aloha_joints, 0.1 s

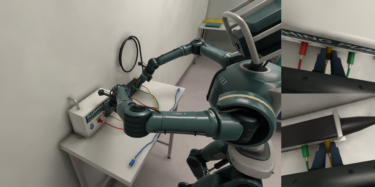R joints 98 36 -115 82 74 -51 55, 639 -215 908, 50 1 -86, 1 -100 0, 13. L joints 92 30 -105 79 69 -59 59, 639 161 908, 49 0 -87, 0 -100 0, 13. Torso joints 377. Base. Camera 136 697 1508, 40 -74 -55, -88 -47 -1
[1.609, 0.523, -1.835, 1.386, 1.201, -1.025, 1.022, 0.12, 1.716, 0.623, -2.010, 1.423, 1.300, -0.884, 0.961, 0.12, 0.377, 0.000, 0.000, 0.000]

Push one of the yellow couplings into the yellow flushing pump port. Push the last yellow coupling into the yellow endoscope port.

[1.609, 0.522, -1.834, 1.384, 1.203, -1.026, 1.019, 0.27, 1.717, 0.622, -2.009, 1.420, 1.302, -0.885, 0.958, 0.27, 0.377, 0.000, 0.000, 0.000]
